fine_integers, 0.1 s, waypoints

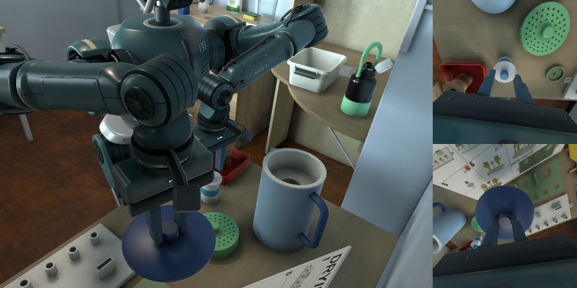R 543 -327 1022, 0 1 -100, -8 -100 -1, 26. L 337 -74 863, 0 1 -100, 1 -100 -1, 40. Base. Camera 813 -493 1387, -61 55 -58, 64 76 5
54271,-32735,102185,-31288,1295,-8,2619,33691,-7359,86324,-31270,-85,53,3982,0,0,0

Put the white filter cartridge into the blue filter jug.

54259,-32715,102168,-31287,1296,-10,0,33711,-7377,85130,-31418,-1,18,3982,59,-25,1
